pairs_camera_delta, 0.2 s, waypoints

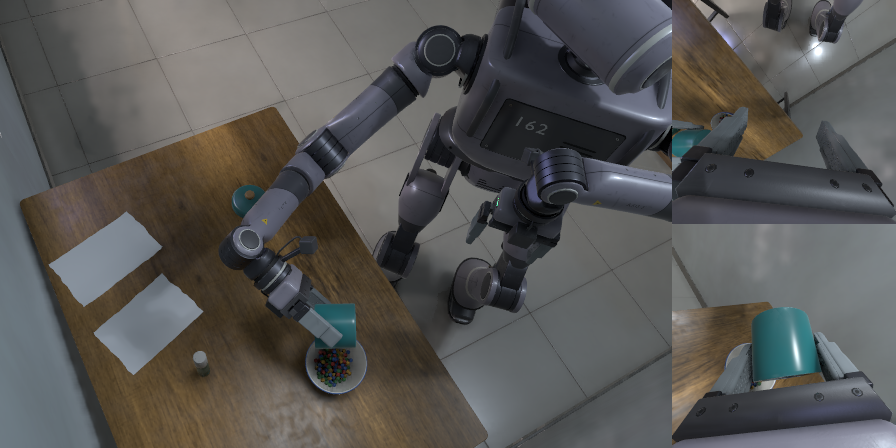R -6 177 1007, 74 66 15, -1 24 -97, 78. L 277 33 966, -12 47 88, 95 32 -4, 94. Camera 1146, 12 -47 -88

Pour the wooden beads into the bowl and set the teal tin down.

R: position x=-27 y=-16 z=+0 rotation rx=+0.1 ry=-9.0 rz=+3.1 grip=-10 | L: position x=+0 y=+0 z=+0
